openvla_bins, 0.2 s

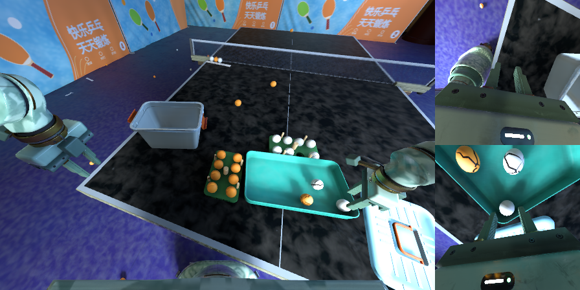R 430 170 462, 0 64 77, 54 -65 54, 46. L -348 59 394, 0 64 77, 22 -75 63, 30. Base. Head 0 50. Camera 1299, 0 -64 -77

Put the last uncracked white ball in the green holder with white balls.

127 131 129 128 134 135 106 128 128 128 128 128 128 69 128 128 128 128 128
